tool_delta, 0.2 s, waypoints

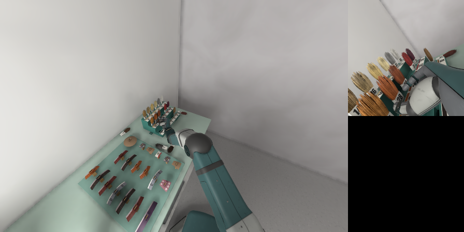R -125 645 666, -85 19 49, 50 0 86, 18, tips 15 24 125, 16 69 126, 6 44 67. Base. Head 28 42. Camera 727, 0 67 74, 100 0 0

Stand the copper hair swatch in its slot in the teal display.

R502500483499500500501t499500500i500500500m500500503 B500500500
